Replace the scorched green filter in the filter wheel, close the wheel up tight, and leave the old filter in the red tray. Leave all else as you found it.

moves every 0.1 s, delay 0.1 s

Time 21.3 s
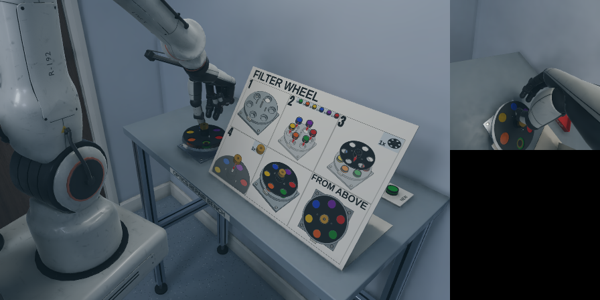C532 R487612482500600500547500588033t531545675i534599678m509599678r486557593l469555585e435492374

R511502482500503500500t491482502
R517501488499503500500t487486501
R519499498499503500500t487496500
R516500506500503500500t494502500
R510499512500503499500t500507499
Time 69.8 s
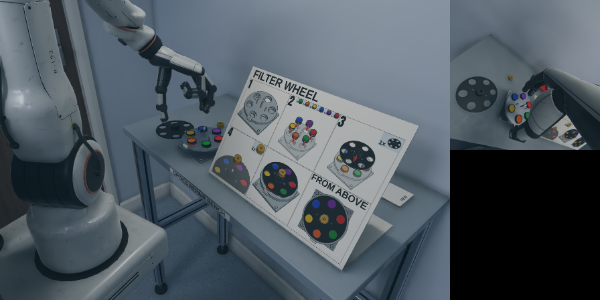C532 R468603484508599490581499558093t521504676i533618678m509619678r486557594l470555585e433492375

R482506539505483506500t500513500i500488500m500488500
R487513538505484506500t500513500i500488500m500488500
R492523528505487505500t500511500i500489500m500488500
R496531517505489504500t500511500i500495500m500495500
R499529507504492503500t500511500i500496500m500495500
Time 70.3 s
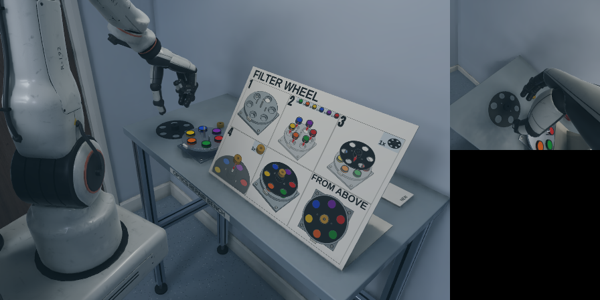C532 R461611500502600496564502577057t521522676i533601678m509601678r486557594l470555585e434494387

R500523501503496502500t500511500i500497500
R500512499502498501500t500499500i500499500m500498500
R501504499t500503499i500496499m500496499r500500498l501501498
Rt500503500i500499500m500499500r499500500l501500500
hold
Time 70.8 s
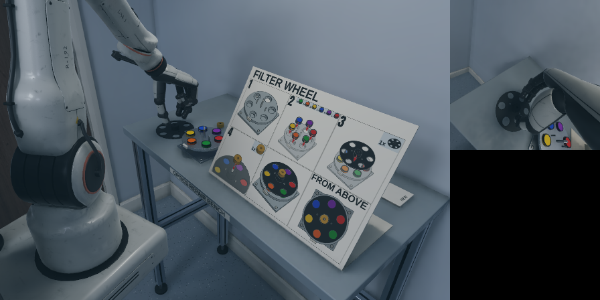C532 R461620502500600499559501581042t521532676i533596677m508596677r486557593l470556584e435495390

Rt500503501r500500501l500500501
R500502499t500504499i500498500m500498499r500500499l500500499
R499507499501499500500t500501500i500501500m500501500r500499500l500501500
R499511499i500501500r500500501l500500501
R500513499500499500500i501500500m500500501r500500501l500500501
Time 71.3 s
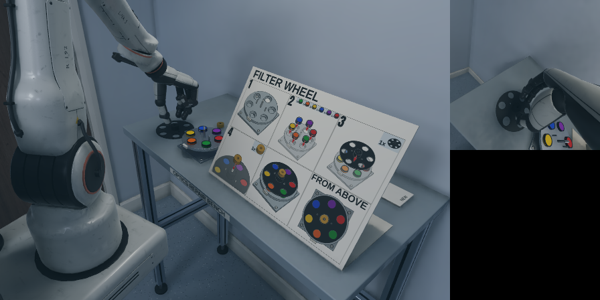C532 R461623502500600500558500581040t522536676i533597678m509597678r486557594l470556585e435495392

R500512500t500504500i500496500m500496500
R500509499t500505500m500495500
R500504498t500505500i500496500m500495500
Rt500504500i500496500m500495500
R501499499t500504500i500496500m500495500
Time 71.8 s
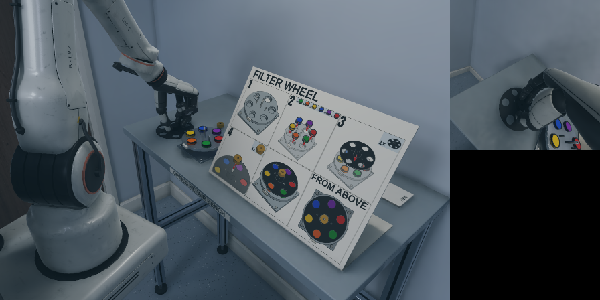C532 R461627502500600500558500582030t522541677i534592678m508591678r486557594l469556585e436496395

Rt500504500i500496500m500495500
Rt499504500i500496500m500495500
Rt499504500i500496500m500495500
Rt500499500i500501500m500495500
Rt500499500i500501500m500495500
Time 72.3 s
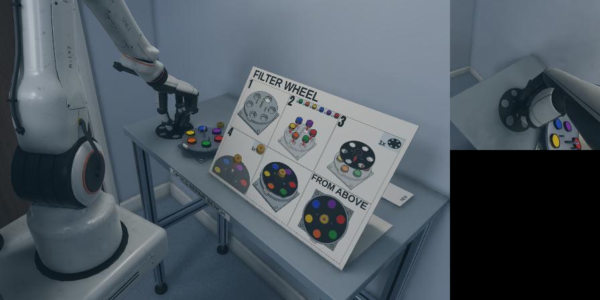C532 R461627502500600500558500582019t521545677i534588678m508583678r486557594l469556585e436496395

Rm500498500
Rt500507499i500497500m500499499r500500499l501500499
Rt501511497i499495499m500498498r500500496l501500496
hold
Ri499495498m500496498r500500496l501501496
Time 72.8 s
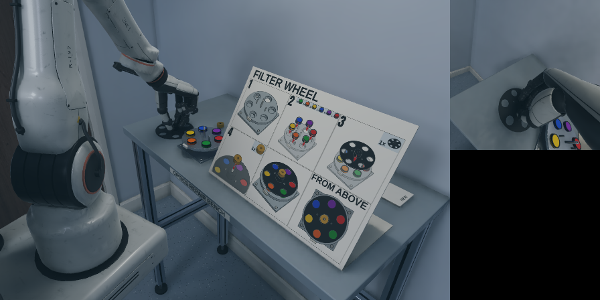C532 R461627502500600500558500582016t521547676i533588678m509582678r486557591l470556582e436496395

Rt501510497i499494498m500495498r500500496l501501496
Rt501511497r500500496
R500495499r500501496l500501497
R500490499r500501496l500501497
R501482499r500501496l500501497
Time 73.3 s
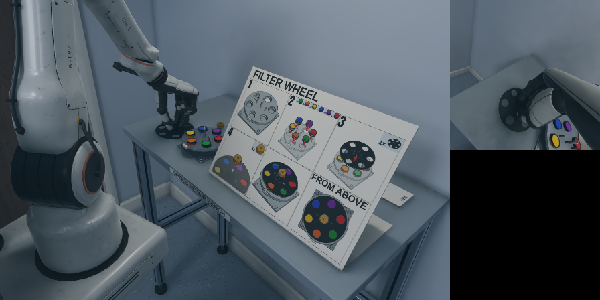C532 R461626502500600500558500582016t522547676i533587678m509581678r486557585l470557577e436495393

R502475498
R506465494r499501497l500501497
R510461488t501512497i499493498m500495498r499502498
R520463478t501514496i499492498m500494497l500501498
R530472466500501500500t501516496m500493497r500502499
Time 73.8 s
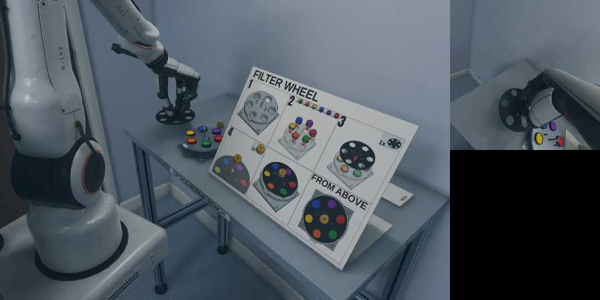C532 R466608497500600500558500582015t522547676i534587678m509581678r486559580l469559572e434492379

R535483460r500502499
R536493459499501500500i499491497m499493497
R533500462
R528503467499501500500
R522506476
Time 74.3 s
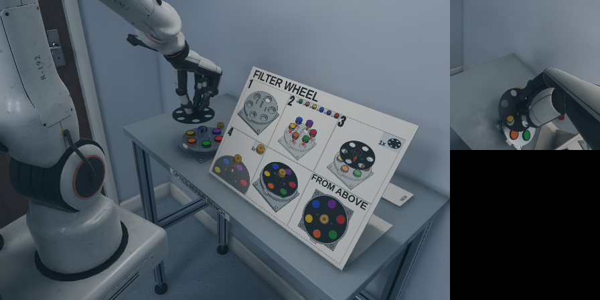C532 R482604478500600501559500581014t521548676i534587678m508580677r486561580l469559572e430492364

R514509485
R507508492
hold
hold
R500500499
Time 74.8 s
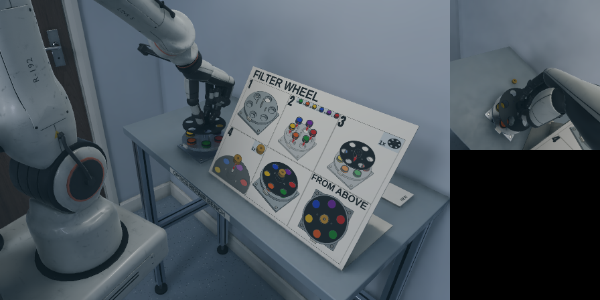C532 R487607473500600500559500581014t521548676i535587678m508580677r486561580l469559572e430492364

hold
R500500499500504500500
R500501499500509500500
R500502499500508500500
R500504499500504500500
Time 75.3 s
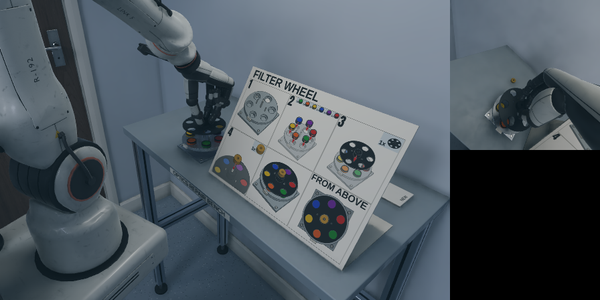C532 R487608473500600500566500575014t521548676i535587678m508580677r486561580l469559572e430492364

R500505499
R500505499
R500504499
R500505500t503515495i497491497
R500505500
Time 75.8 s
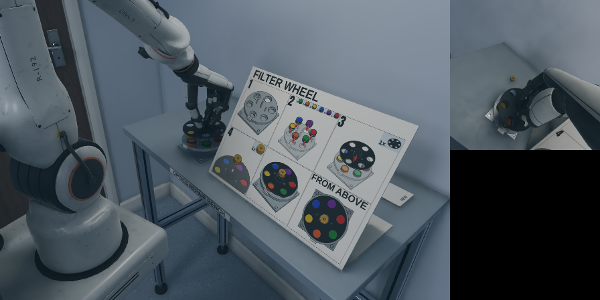C532 R487611473500600500567500574014t521548676i534587678m508580677r486561580l469559572e431492366

R500505499
R500505499
R500505499
R500505499
R500505499
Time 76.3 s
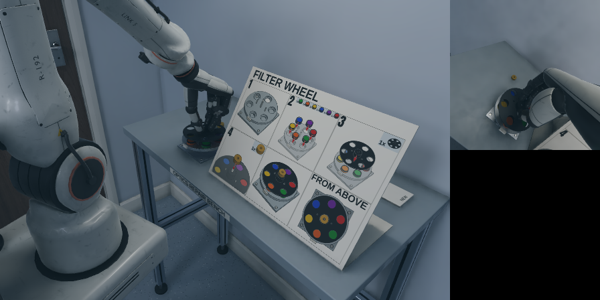C532 R487614473500600500567500574014t522548676i533588678m508580677r486561580l469559572e432492368

R500504499
R500504499
R500504499t502515496i499489497m500496498
R500503499
R500502499
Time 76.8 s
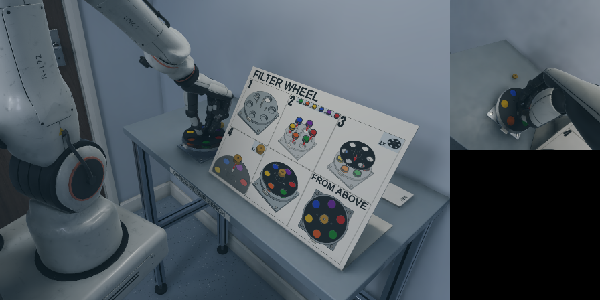C532 R487616473500600500567500574014t521548676i534587678m508580677r486561580l469559572e432492369

hold
R500499500
hold
hold
R500500499
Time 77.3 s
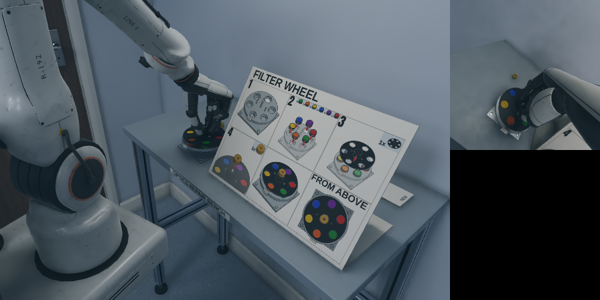C532 R487616473500600500567500574013t521549676i535588678m508579677r486561580l469559572e432492369

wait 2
Rt501511497i498492497m500497499
R500501500t500504499i499497499m500499500
Rt500499500i500501500m500501500
R500500499t500499500i500501500m500502500
R500499499t500498500i500502500m500502500
R500497500t500498500i500502500m500503500
R501488500t500495500i500505500m500508500r500499502l500499502
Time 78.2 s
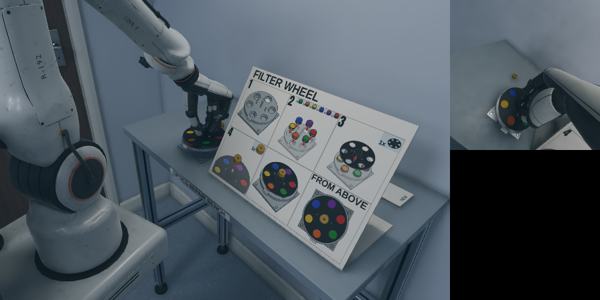C532 R487616473500600500567500574019t521546676i535590678m508582677r486561580l469559572e432492369

R501479502500499500500t500491500i500508500m500516500r500498506
R505478514500494500500i499505500m501512501r500498505l501497507
R510483527500488500500r500498509l501498505
R512491531499485500500i499499500l502497505
R511496529500485500500r500499506l501498504
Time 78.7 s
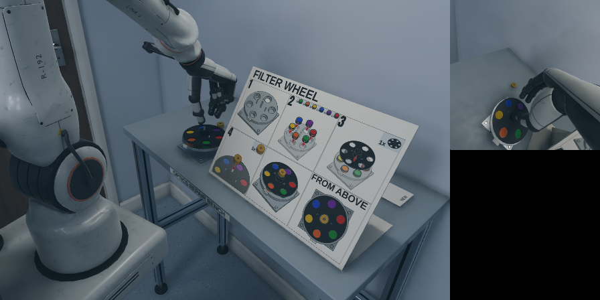C532 R491606484500600499553501585038t521537676i534596678m509596678r486557591l470555580e434492373

R510499528501485501500
R511500527501484500500r500500502l500500502
R511503526501484500500l500501502
R510506527502483500500r500500501
R510510527502483501500l500501502
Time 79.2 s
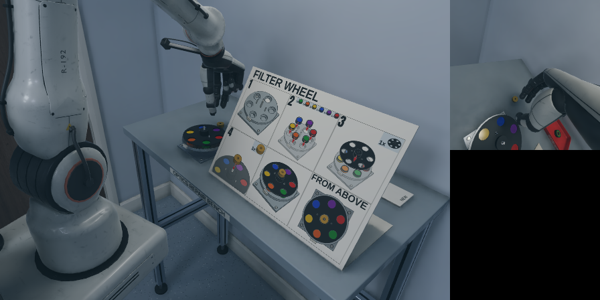C532 R496608499501600499523501597038t521537676i533596678m509596678r486557594l470555584e444495388

R509520524502482501500
R508530521501482501500
R505531513501486500500
R503525505502492500500
R501513499502497500500
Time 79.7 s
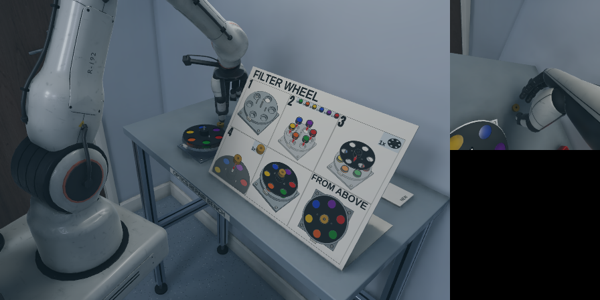C532 R499622507500600499498501600038t521537676i533596678m509596678r486557594l469556585e456502403

R500504498
R500500499501500500500
hold
R500499499
hold
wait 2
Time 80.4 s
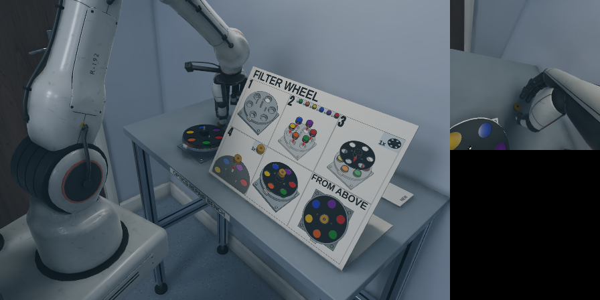C532 R499622507500600500498500600038t521537676i533596678m509596678r486557594l469556585e456502403

R499499499
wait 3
R498505499t501501500i500499500m500499500
R497511499t501503500i500498500r500500499l501500499
R498512499t500501500i500498500m500498500r499500500l501500500
R499510498t500504500i500495500m500495500
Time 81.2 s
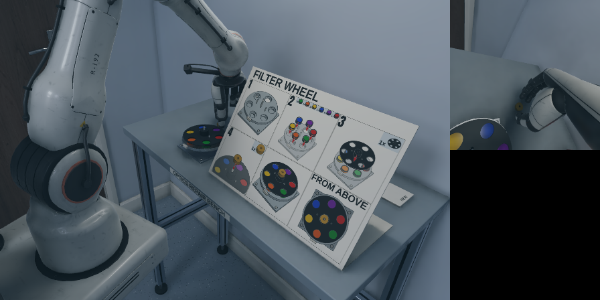C532 R498625507500600500498500600035t521539676i533595678m509595678r486557593l470556584e457503405

R500506498i500495500
Rt500504500i500495500m500495500
Rt500503500i500495500m500495500r501500500
Rt500503500i500495500m500495500
Rt500503500i500494500m500495500
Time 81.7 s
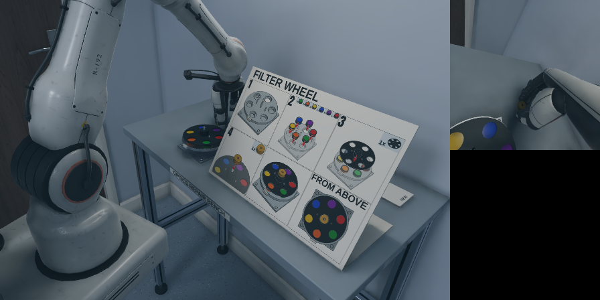C532 R498628507500600500498500600021t522544676i533586678m509587678r486557594l470556585e457503405

Rt500504500i500494500m500495500
Rt500499500i500500499m500495500
Rm500495500
Rt500502499i500497499m500500499
Rt501509498i499494499m500500499r500500498l500500499
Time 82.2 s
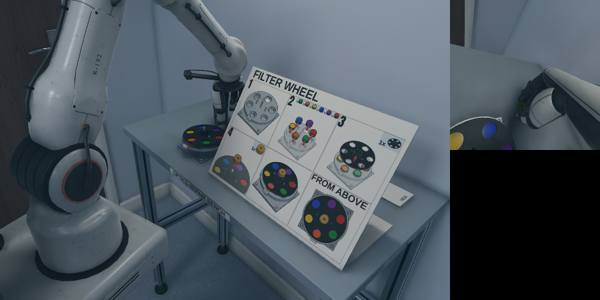C532 R498628507500600500498500600018t521543677i534585678m509581678r486557594l470556585e457503405

Rt501510498i499494499m500500499r500500496l500500496
Rt501507499i499495499r500500496l501500496
R500498499m500498500r500500496l501501496
R500492499r499500496l501501496
R499484499500498500500r499500496
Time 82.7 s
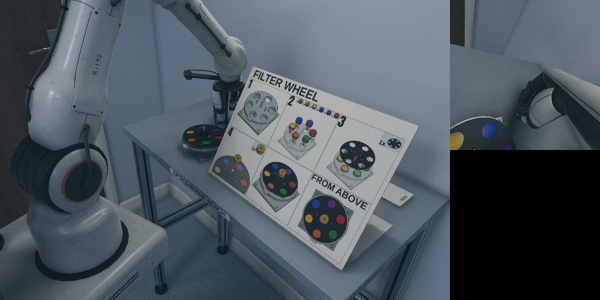C532 R498627507500600500498500600015t521545677i534584679m509581678r486557588l470557579e457503405

R499472497500493500500t501507498i499494498r500501496l500501497
R498463493500487501500t501508498i499493498m499498499r500501496l500501497
R494458483500479501500t501510498l500501497
R490459471500472501500t502511497i498492497m500497498r500501497l500501497
R486471460500470501500t502511497i498491497r500502498l500501498
